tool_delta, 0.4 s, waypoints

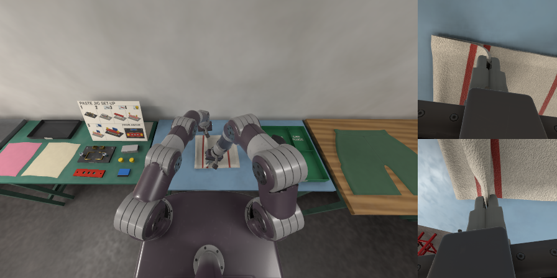R -6 812 377, -37 93 -1, 93 37 5, 5. L -21 812 607, 6 98 18, 100 -7 4, 5. Base. Head 0 56. Camera 876, 0 83 56, 100 0 0

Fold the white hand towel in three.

R498562507500500500515 L492552537496505500515 B500500500 E500500
